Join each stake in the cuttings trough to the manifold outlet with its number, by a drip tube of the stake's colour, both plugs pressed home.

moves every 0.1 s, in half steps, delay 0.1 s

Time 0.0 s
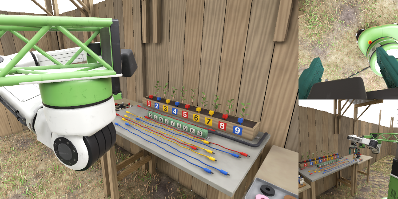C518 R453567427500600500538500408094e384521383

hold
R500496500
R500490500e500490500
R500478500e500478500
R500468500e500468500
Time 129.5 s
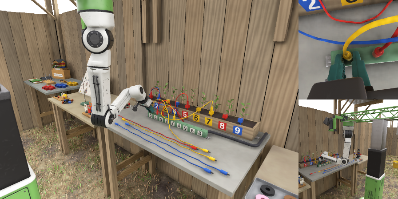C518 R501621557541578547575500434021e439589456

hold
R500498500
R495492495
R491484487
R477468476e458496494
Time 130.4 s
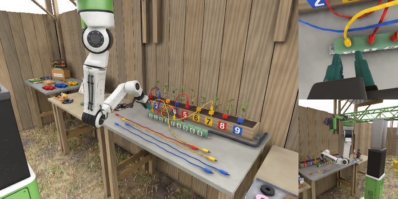C518 R495611549541579547575500434024e426587454

R499438434474498488500
R532454419453494481500
R562470402434490476500
R588486381415484478500e580512517
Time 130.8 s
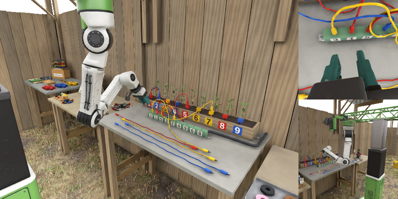C518 R494598535547582532576481438035e425587454

R604500364402480481500e579510513
R613516354399476490500e566508501
R615526355402474499500e544504496
R617530355407470509500e530502497
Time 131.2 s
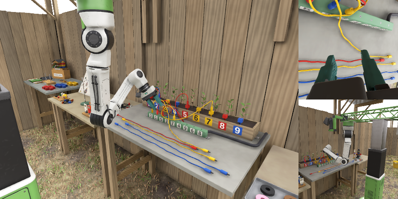C518 R517599504557580480578440483044e441589456

R616534357416468517500e524502493
R618536358425464523500e527502492
R617536361433462529500
R613538371443462532500
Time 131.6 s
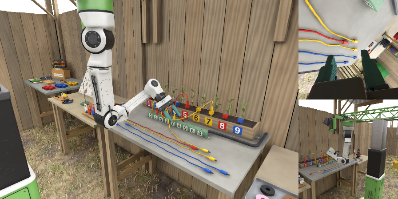C518 R538605478556568453583452529044e445589455

R608538384451464532500
R593536405462468530500
R575534425472474524500
R551528450482482516500
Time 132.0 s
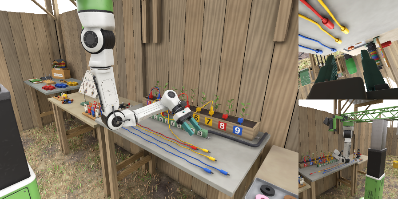C518 R560613454554562443578488561044e454589452

R529522472490488508500
R513514489495494503500
hold
hold
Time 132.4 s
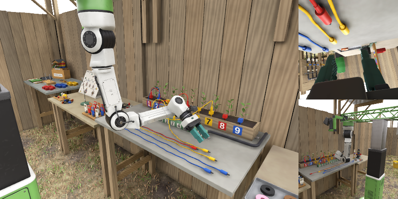C518 R567618447554561442573500569044e458589450

R500500500
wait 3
R502504499500498500477
R502508499500494500500
R503518497502490500500
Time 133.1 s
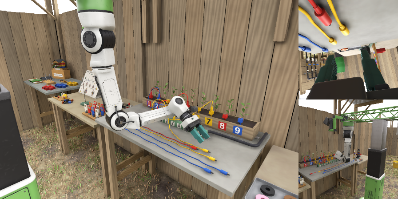C518 R567619447555561443572500569044e457589450

R505528495502488500500
R508536494500488502500
R505538495500488502500
R503536497
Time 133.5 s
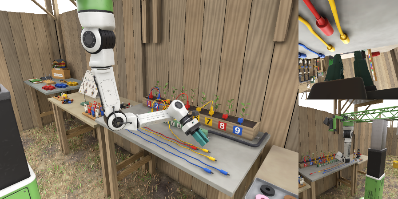C518 R568624446558562448567500574021e455589451

R500532498
R502522500
R500512500
hold
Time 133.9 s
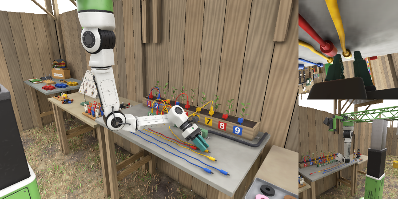C518 R569631446560562449564500576021e455589451

hold
R500500500500500500479
hold
hold
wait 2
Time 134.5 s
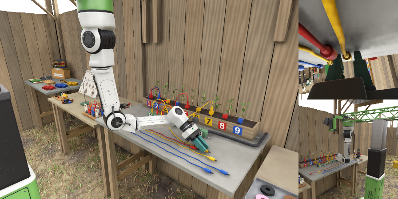C518 R569631446560562449564500577018e454589451

hold
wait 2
R498494500
R498484501
R492462506
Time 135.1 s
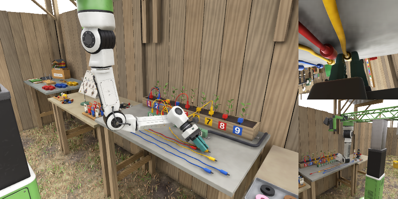C518 R569630446560562449564500576012e454589451

R484438515502500499500
R468414529509500498500
R454400545515500497500
R440394564530502497500
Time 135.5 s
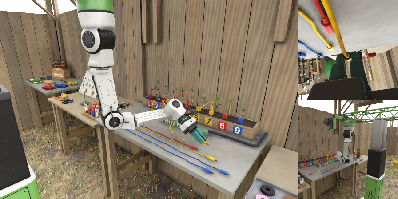C518 R565619449561563452564497577012e451589453

R429394582542504496500
R426396604558508497500
R426400620570510500500
R431414634577514504500
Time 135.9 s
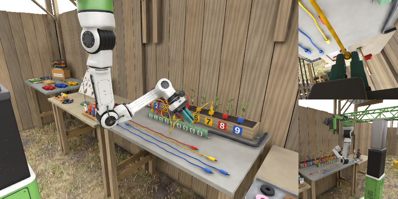C518 R551596466562573470566473570012e445589457

R437432643580518509500
R442460649579522515500
R442482651575526520500e542496489
R441496652571530523500
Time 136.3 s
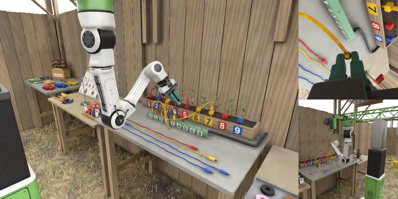C518 R536582499556582511577444532012e456589453

R443502655566532526500
R443506653557536528500e548492507
R443506651553538529500e559488520
R452504649546542530500e568482533
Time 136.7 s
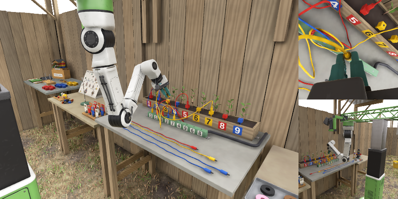C518 R526582527548582533587452493012e463588453

R466504642542544531500e573474546
R486506635536542529500e578464553
R508510623533540526500e582458552
R526522605525534523500e576456543
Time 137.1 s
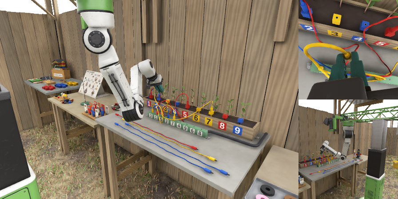C518 R519583559542579544585481452012e483580465

R535534584520528519500e553466535
R542542566515520514500e537472527
R545544554510512509500e537472519
R540544540505508503500e529476515
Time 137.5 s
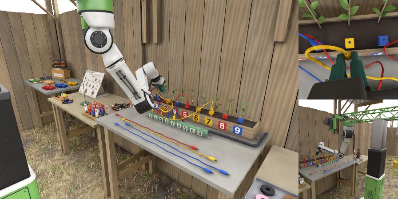C518 R525589575541579546577497436012e491575470

R530540528e515486514
R517528516
R511516507
hold
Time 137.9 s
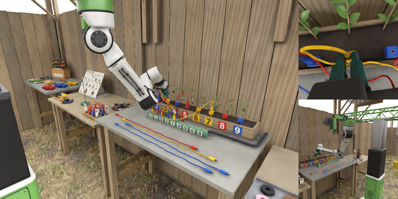C518 R531597581542578546575499434012e495571473

hold
hold
R500502500
R502506500
R502512500502500500500
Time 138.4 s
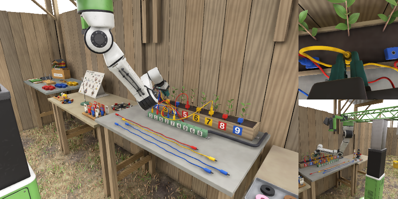C518 R532598581542578546575499434012e495571473

R502514499
R502516499
R500518498
R498524500500500502500
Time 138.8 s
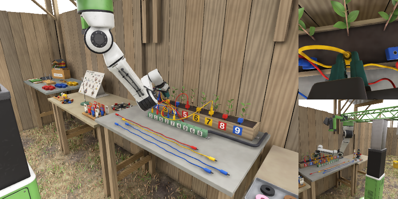C518 R532602581542578547575500434012e494572472

R499530498
R499536496497500503500
R499540496
R497542497493500504500
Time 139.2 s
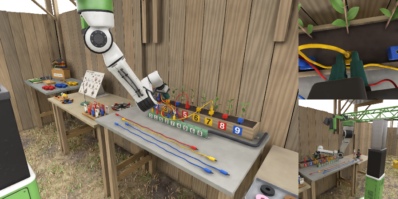C518 R532604581542577549575501434012e493573471

R494540499
R495536497
R499536496
R497536495
R497534497
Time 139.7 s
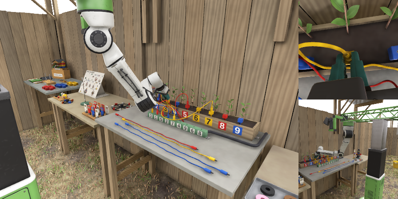C518 R532605581542576549575501434012e492573471

R497516497
R498500500493500504500e502496509
R499496498
hold
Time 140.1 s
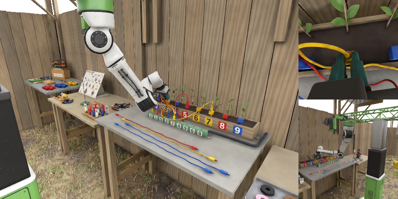C518 R532605581541578547575500434012e493573472

hold
R499496498500502500512
hold
hold
hold
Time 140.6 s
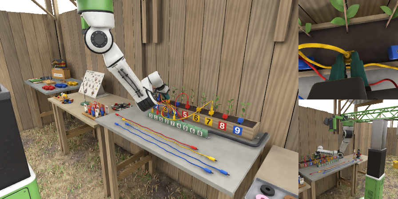C518 R532605581541578547575500434012e493573472

hold
hold
hold
R495494495
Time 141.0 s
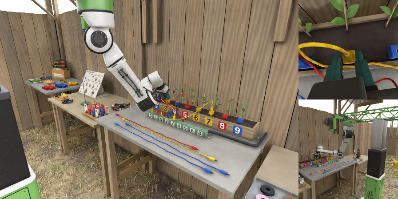C518 R532604581541578547575500434024e493573472

R489484487
R476468472
R463452456
R451444445
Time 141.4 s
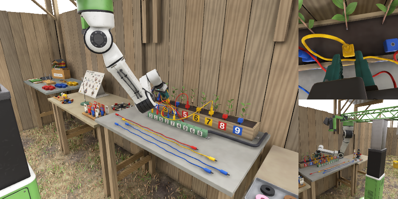C518 R528600577541578547575500434024e492574470

R447440438500500500520e466526469
R445440429e456528469
R449444420e450530468
R466460412e439532461
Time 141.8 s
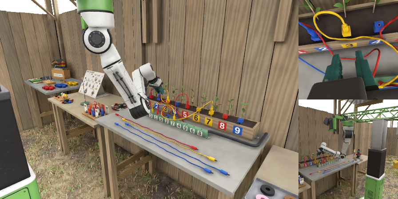C518 R516586561541578547575500434035e482581461

R489476401496498499500e424532457
R511490385489496495500e406530461
R529496371480490489500e393528476
R542502360466482480500
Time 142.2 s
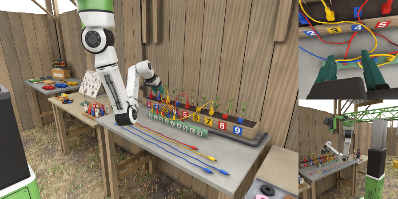C518 R516582541542579544576496436044e468586454

R549506355449474473500
R550516358435468472500
R550526360426464472500e434500527
R550540360421460477500e432498525
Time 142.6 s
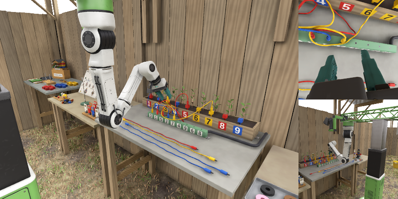C518 R527585508551584519583456466044e446589457

R550552358414456482500e438496518
R553558354408456488500e455496510
R558562353404456496500e471498501
R562564363404456504500e494500492
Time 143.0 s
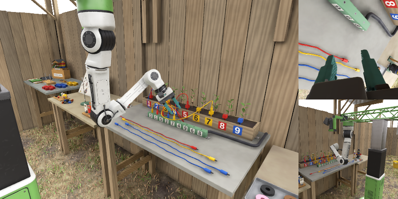C518 R538597478558580484581447526044e436588460

R564566379405460512500e510502492
R558566403412466516500e521502497
R552566428426474517500e528502494
R538558453447482516500e529502489
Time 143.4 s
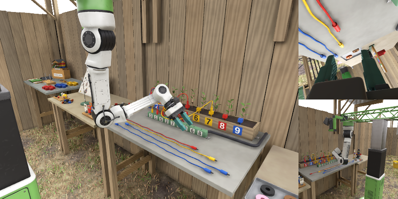C518 R549609459558568456573480565044e438589459

R524548475467488511500
R513534489484494506500
R505520495
R500508498
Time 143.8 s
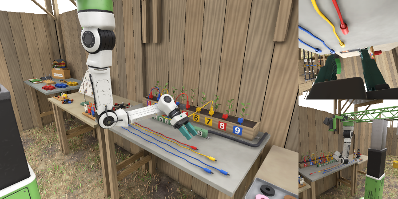C518 R554618454556562446569501572044e443589457

hold
R500500500
hold
hold
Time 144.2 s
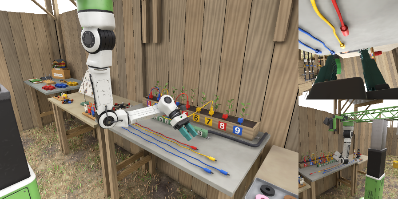C518 R554618454556562446569500572044e443589457

R500502500498500500474
R502508499
R505518497
R507528496500500498500
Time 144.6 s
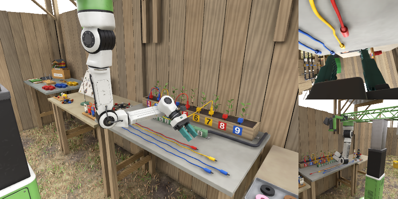C518 R554620453556562445569501572043e443589457

R507534496
R505536495
R505534497
R502532499
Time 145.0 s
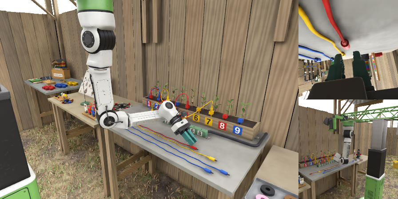C518 R556628452557561445569500572018e444589456

R500522500
R500512500
R500506500
hold
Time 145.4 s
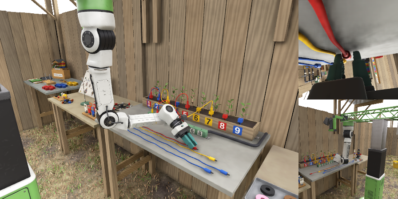C518 R556631452557561445569500572018e445589456

hold
R498500500500500500482
hold
hold
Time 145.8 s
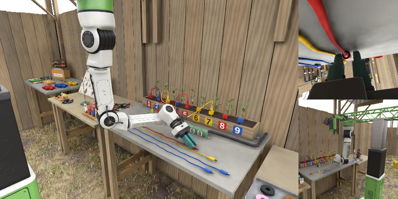C518 R556631452557561445569500572018e444589456

hold
hold
hold
hold
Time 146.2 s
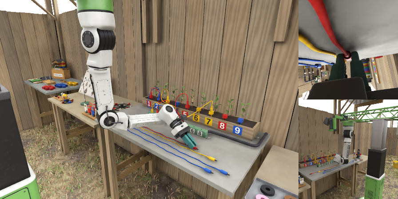C518 R555631452557561445569500572012e444589457

hold
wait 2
R500486500
R500468500
R500436500
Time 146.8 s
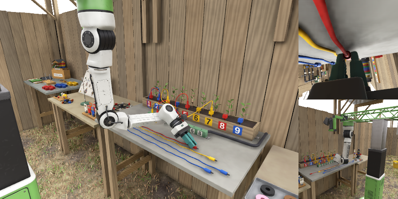C518 R555629452557561445569500572011e444589457

R500410502502502499500
R501396504509504496500
R502400511516506494500
R505426515529510489500
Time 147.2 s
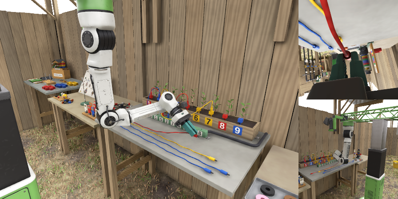C518 R556610453557563447570495571011e445589457

R509456523541516485500
R512480528554522482500
R513496530566528483500
R515504532572532484500
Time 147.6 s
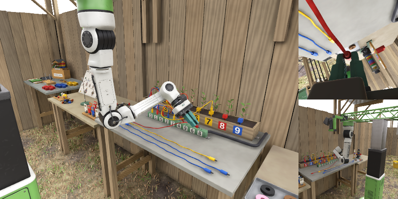C518 R557602458559571462577466554012e449589455

R515504532575536487500
R514506536576538493500
R514504538575538497500
R514504536573540503500
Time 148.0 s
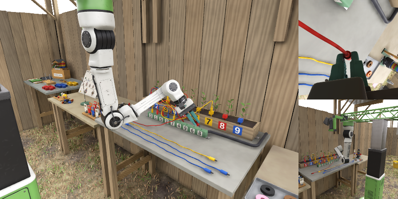C518 R561604467558581491581442500012e452589452

R514506538574540507500
R517506541573540513500
R518510543572540519500e528498478
R524516545565538522500e532496479
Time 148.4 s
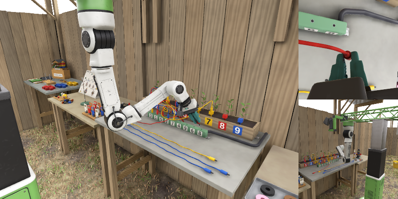C518 R565605475552583518577463449012e458589448

R528522548557534522500e533496481
R529526542545526519500
R528528538533520516500
R524526528520512511500
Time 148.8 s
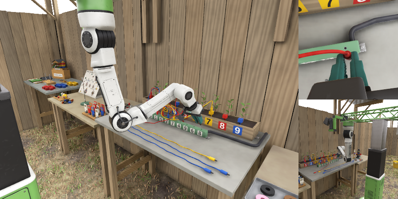C518 R571611484546581536567495426012e464588444

R518524521511506505500
R510516511
R503508503
R500504500500500500500
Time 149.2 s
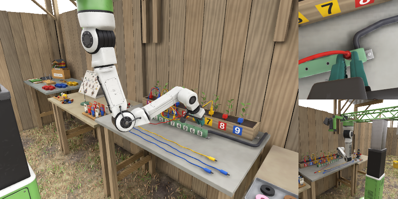C518 R573614487545580539565500424012e467587443

hold
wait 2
R500502500
R500506500
R498510500502500499500
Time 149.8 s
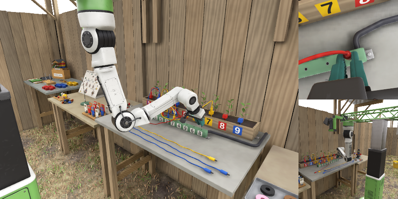C518 R573615487545580539565500424012e467587443

R498512500
R498516500
R500518500
R498524500
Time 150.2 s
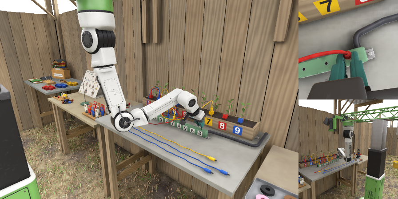C518 R573618487546579540565500424012e465587443

R499528498498500501500
R499534498
R499538496
R496536499
